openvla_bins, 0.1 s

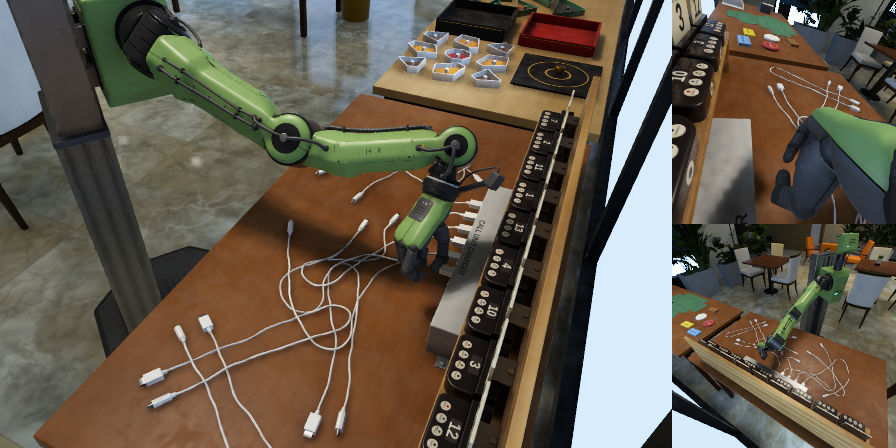R 159 89 908, 19 86 48, -82 41 -40, 3, tips 17 33 107, 18 60 108, 6 43 74, -10 40 66. Base. Camera 1536, 1 -76 -65

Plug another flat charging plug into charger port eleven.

127 128 128 128 128 128 8 128 128 128 128 128 128 128 128 128 128 128 128 144 128 117
